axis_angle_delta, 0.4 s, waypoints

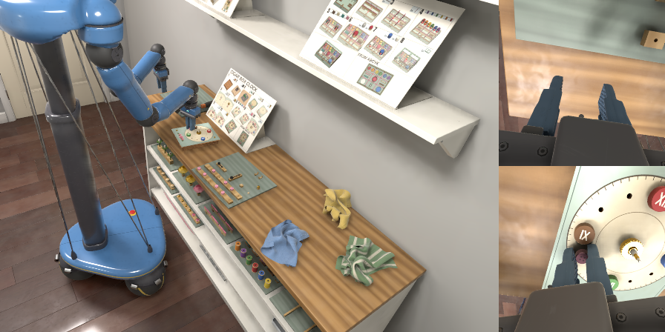R 429 123 849, 0 0 -100, 62 -78 0, 15. L 336 472 904, 6 4 -100, 25 -97 -3, 44. Base. Camera 117 -1449 1862, 31 73 -61, 94 -32 10

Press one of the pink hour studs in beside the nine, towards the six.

right position: 0.0 0.0 -0.4; gripper: 3.0
left position: 0.0 0.0 0.0
base: 0.0 0.0 0.0
